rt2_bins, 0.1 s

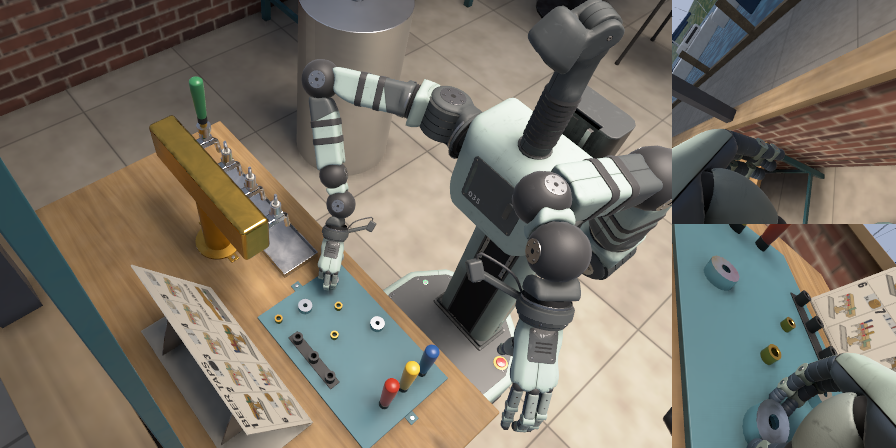R 387 -179 17, 6 6 -100, 75 65 9, 30, tips 13 18 104, 20 61 105, 5 60 105, -8 34 53. L 498 301 542, 1 0 -100, -66 -75 -1, 81, tips 13 10 103, 18 -89 104, 3 -89 105, -11 -90 102. Base. Camera 862 337 1237, -39 -43 -81, -80 60 7

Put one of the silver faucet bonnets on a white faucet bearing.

0 128 128 132 128 128 128 207 128 128 128 128 128 128 128 128 128 128 128 127 128 128 128 128 128 128 0 128 128 128 128 128 128 128 128 128 128 128 128 128 128 128
